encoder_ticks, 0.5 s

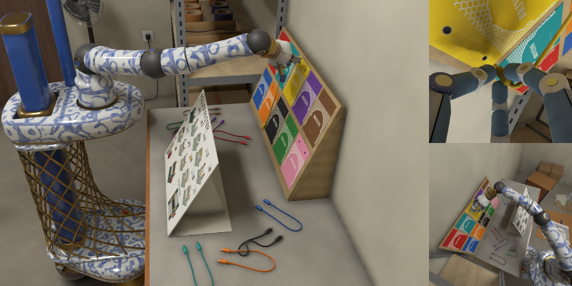R joints 50 79 98 43 -43 66 -148, 760 -142 340, 60 60 -53, -73 68 -5, 10, tips 0 -14 147, 12 6 148, -11 5 147. Torso joints 584. Base. Camera 328 -1496 963, 10 81 -57, 99 -12 -1
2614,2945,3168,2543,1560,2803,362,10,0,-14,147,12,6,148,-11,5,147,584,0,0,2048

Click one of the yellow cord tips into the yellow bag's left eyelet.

2553,2945,3166,2424,1564,2846,318,0,0,-14,147,5,5,145,-3,4,144,584,0,0,2048
